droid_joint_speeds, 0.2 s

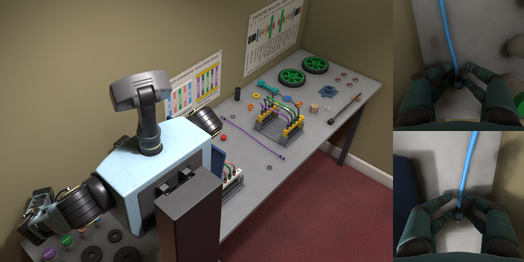R joints 31 1 -23 41 15 -68 13, 505 -155 15, 1 4 -100, 100 2 1, 21, tips 18 -19 131, 19 19 131, -19 19 131, -19 -19 130. L joints 41 25 -71 52 58 -59 30, 488 215 16, 0 -4 -100, -100 -4 0, 22, tips 19 19 131, 19 -19 131, -19 -21 131, -19 19 131. Torso joints 862. Base. Camera -593 441 1447, 53 -51 -68, -69 -72 0

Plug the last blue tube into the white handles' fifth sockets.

[0.02, -0.02, 0.00, -0.04, -0.01, 0.02, 0.01, 0.81, 0.000, 0.000, 0.000, 0.000, 0.000, 0.000, 0.000, 0.000, 0.000, 0.000, 0.000, 0.000, 0.00, -0.04, 0.00, -0.03, -0.02, 0.00, 0.02, 0.80, 0.000, 0.000, 0.000, 0.000, 0.000, 0.000, 0.000, 0.000, 0.000, 0.000, 0.000, 0.000, 0.000, 0.000, 0.000, 0.00]
